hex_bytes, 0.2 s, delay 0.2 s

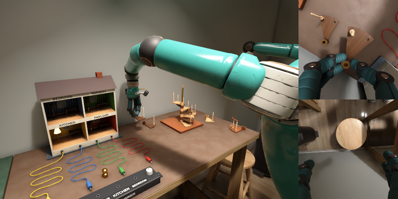R 620 226 1064, 0 100 0, -84 0 -54, 126, tips 0 -75 146, 12 74 147, -12 74 147. L -86 317 808, 0 100 0, -40 0 -92, 8, tips 0 11 145, 12 -11 146, -12 -16 146. Base. Camera 1183, -1 29 96, 100 2 0

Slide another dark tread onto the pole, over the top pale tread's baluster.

80080080080080080000080080080080080080080080080089F7056E47F6810C3FFFF8007EF7F980080F7FD8008107F6800800800
